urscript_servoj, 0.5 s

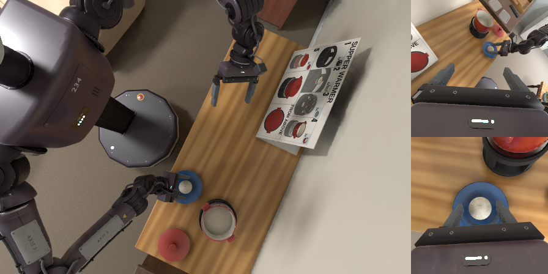R joints 69 48 -117 112 -14 -47 -72, 459 -120 40, 57 15 -81, 26 -97 0, 72. L joints 41 77 -32 112 -66 25 -97, 470 221 312, 20 -70 -68, -74 -57 36, 110. Torso joints 805. Camera 480 19 1099, -4 8 -100, 89 46 0
servoj([1.2095, 0.8298, -2.0485, 1.9502, -0.2497, -0.8258, -1.2482]) # right
rq_move(88) # right
servoj([0.7164, 1.3363, -0.5624, 1.9541, -1.1558, 0.4436, -1.6904]) # left
rq_move(0) # left
set_torso([0.805])

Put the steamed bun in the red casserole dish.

servoj([1.1925, 0.8120, -2.0640, 1.9186, -0.2105, -0.8180, -1.2682]) # right
rq_move(134) # right
servoj([0.7170, 1.3353, -0.5630, 1.9528, -1.1566, 0.4434, -1.6913]) # left
